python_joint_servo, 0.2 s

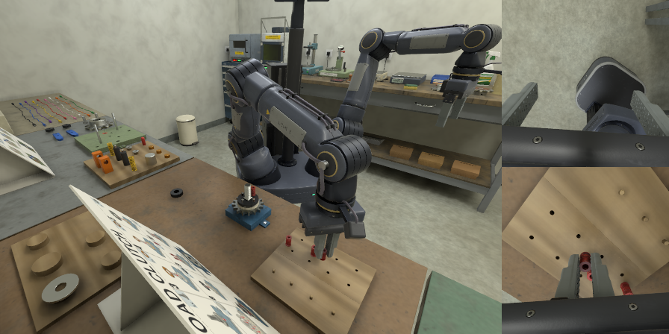R joints -16 45 1 66 -20 76 24, 570 -102 58, 0 0 -100, -2 -100 0, 12. L joints 2 -14 -15 92 -23 94 8, 272 420 221, 0 0 -100, 48 -88 0, 110. Torso joints 420. Base. Camera 893 -303 464, -86 13 -49, 15 99 -1
right.servo_j([-0.280, 0.787, 0.018, 1.152, -0.357, 1.322, 0.424])
right.gripper.move(0.012)
left.servo_j([0.037, -0.246, -0.266, 1.614, -0.401, 1.645, 0.147])
left.gripper.move(0.110)
torso.move(0.420)
base.move(0.000, 0.000, 0.000)

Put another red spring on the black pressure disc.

right.servo_j([-0.261, 0.660, 0.041, 1.287, -0.371, 1.320, 0.315])
right.gripper.move(0.009)
left.servo_j([0.037, -0.247, -0.265, 1.615, -0.401, 1.645, 0.148])
